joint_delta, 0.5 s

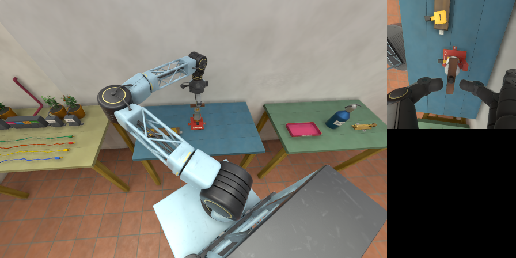R joints -27 79 -91 107 76 88 -54, 622 -265 232, -5 1 -100, 90 -43 -5, 33, tips 0 -29 158, 30 121 160, 0 27 160, -30 118 163. Torso joints 485. Camera 3 163 926, 51 -33 -80, -54 -84 0

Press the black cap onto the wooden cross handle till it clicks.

R508426476578526555602499t500500500i500505495m500500500r500506494
